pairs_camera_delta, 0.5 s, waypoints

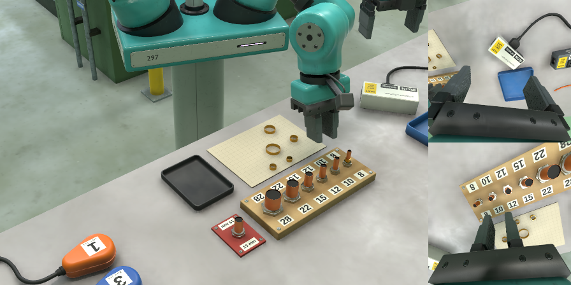R 198 -20 1053, 11 90 42, -91 26 -33, 21. L 355 -236 1160, 0 78 62, 97 -16 21, 94. Camera 729, 0 -78 -62

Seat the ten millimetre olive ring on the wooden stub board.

R: position x=-53 y=+20 z=+39 rotation rx=+0.2 ry=+0.0 rz=+0.0 | L: position x=+0 y=+0 z=+0
